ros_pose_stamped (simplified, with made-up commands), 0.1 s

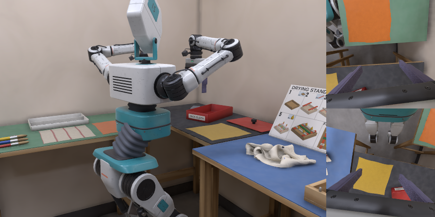R 379 -23 247, 0 0 -100, 10 99 0, 128. L 344 415 213, 0 0 -100, 10 100 0, 128. Base. Camera -765 -1189 484, 60 77 -21, 78 -62 -1
right_pose: {position: {x: 0.3792, y: -0.0231, z: 0.2471}, orientation: {x: 0.052, y: 0.999, z: 0.000, w: 0.000}}
right_gripper: {position: 0.1280}
left_pose: {position: {x: 0.3445, y: 0.4147, z: 0.2130}, orientation: {x: 0.050, y: 0.999, z: 0.000, w: 0.001}}
left_gripper: {position: 0.1280}
base: {forward: 0.0000, left: 0.0000, turn_left: 0.000}

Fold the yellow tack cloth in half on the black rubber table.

right_pose: {position: {x: 0.3922, y: -0.0435, z: 0.2301}, orientation: {x: 0.152, y: 0.988, z: 0.000, w: 0.000}}
right_gripper: {position: 0.1040}
left_pose: {position: {x: 0.3180, y: 0.4113, z: 0.1850}, orientation: {x: 0.150, y: 0.989, z: 0.000, w: 0.001}}
left_gripper: {position: 0.1040}
base: {forward: -0.0001, left: 0.0000, turn_left: 0.000}
